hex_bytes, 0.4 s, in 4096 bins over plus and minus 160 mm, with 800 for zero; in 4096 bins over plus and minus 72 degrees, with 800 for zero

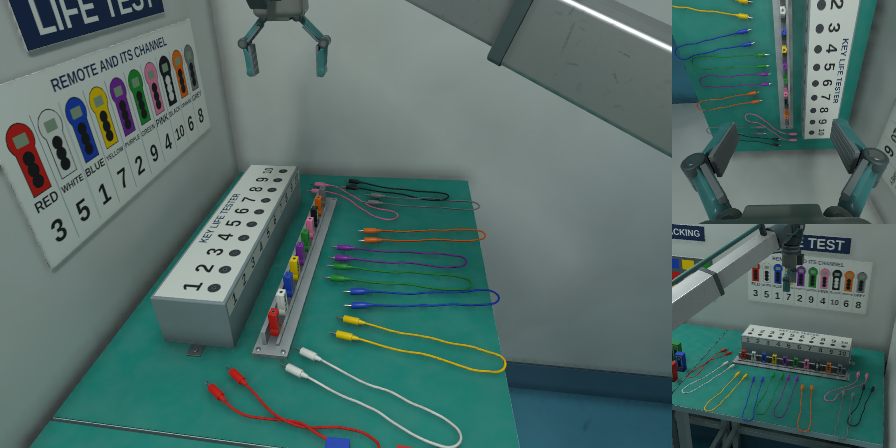R -81 172 708, 0 100 0, -99 0 16, 96. Base. Camera 538, -2 53 85, 100 4 0

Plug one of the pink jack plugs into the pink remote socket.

800800800800800800000D36800800
